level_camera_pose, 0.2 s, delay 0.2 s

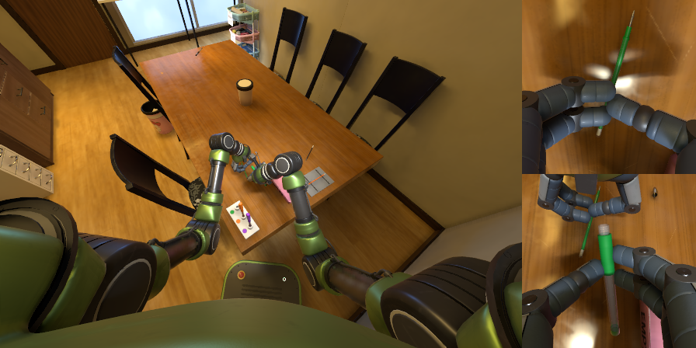R -21 641 427, -24 77 60, 78 -21 59, 5, tips 0 -12 145, 12 10 147, -12 10 146. L -87 720 497, 0 100 0, 88 0 48, 0, tips 0 7 128, 12 -4 130, -12 -5 130. Base. Camera 741, 0 84 54, 100 0 0
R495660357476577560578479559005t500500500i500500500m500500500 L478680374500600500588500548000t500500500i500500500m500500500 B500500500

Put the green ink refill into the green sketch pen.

R495660357476577560578479559000t500516493i500487495m500488495 L479681374500600500592500540007t500508502i500490501m500491501
